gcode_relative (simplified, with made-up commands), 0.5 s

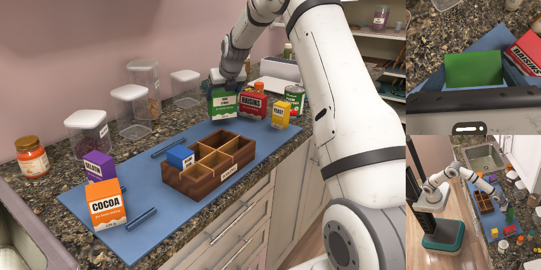R 785 -143 119, 53 -7 -85, -14 -99 0, 92. Camera -93 297 503, 81 -33 -48, -39 -92 -2

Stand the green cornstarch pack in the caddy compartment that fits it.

G91 G1 X-94.5 Y52.1 Z33.9 A0.5 B0.9 C15.9 S90.1
